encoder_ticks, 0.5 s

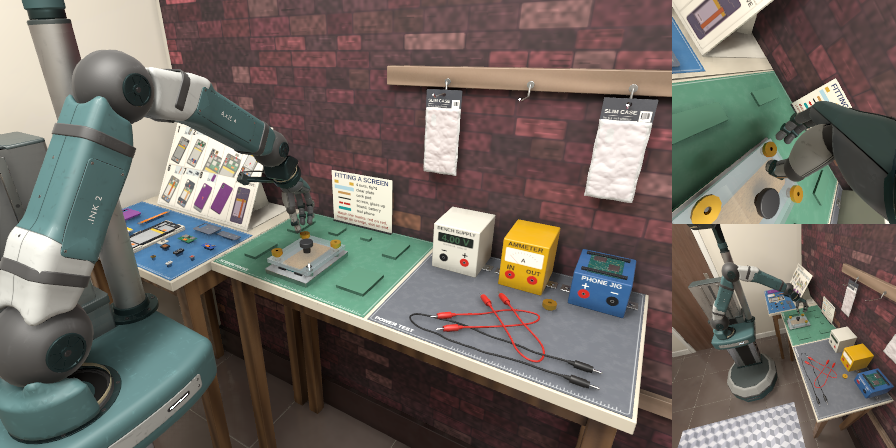R joints -96 27 96 23 -13, -14 600 83, 14 -3 -99, -29 95 -7, 36, tips 15 23 124, 24 71 125, 7 77 125. Torso joints 475. Base. Camera 642 -136 533, -54 73 -42, 81 58 -4
951,2357,3143,2309,1896,36,15,23,124,24,71,125,7,77,125,475,0,0,2048

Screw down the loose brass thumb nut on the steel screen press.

939,2368,3209,2154,1721,35,15,22,124,24,72,125,7,72,125,475,0,0,2048
